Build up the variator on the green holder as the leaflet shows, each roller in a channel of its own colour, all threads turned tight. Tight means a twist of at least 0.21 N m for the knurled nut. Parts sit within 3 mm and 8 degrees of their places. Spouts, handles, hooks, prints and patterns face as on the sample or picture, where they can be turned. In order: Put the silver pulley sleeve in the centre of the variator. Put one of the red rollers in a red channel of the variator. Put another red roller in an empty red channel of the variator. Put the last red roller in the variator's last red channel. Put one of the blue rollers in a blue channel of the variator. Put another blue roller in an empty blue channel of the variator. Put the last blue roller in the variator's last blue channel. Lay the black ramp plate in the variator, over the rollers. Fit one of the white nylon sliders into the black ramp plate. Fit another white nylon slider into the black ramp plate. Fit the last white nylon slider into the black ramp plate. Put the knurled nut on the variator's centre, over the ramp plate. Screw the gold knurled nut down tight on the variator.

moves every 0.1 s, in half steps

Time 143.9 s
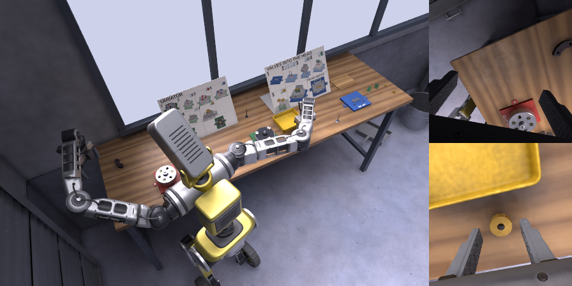C550 R602839541500600500591500541051e579776473 L337775450500600500521500598110e356740383

R502524499
R502516499
R500508500
hold
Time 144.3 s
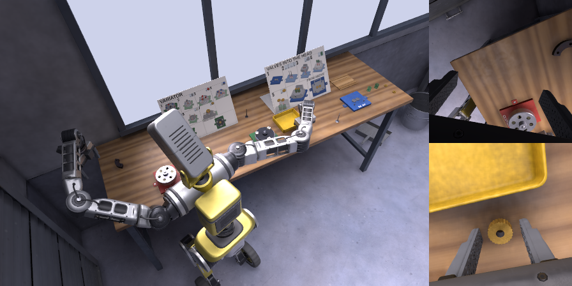C550 R602843541500600500591500541051e579777473 L337775450500600500521500598110e356740383

hold
R502500499499500498460
R502500499499500498460
R500500500500500500460
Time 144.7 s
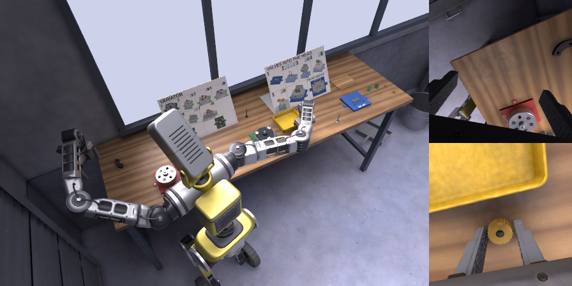C550 R602843541500600500591500541031e579777473 L337775450500600500521500598110e356740383

R500500500500500500490
R500500500500500500490
R500500500500500500490
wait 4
R500486500
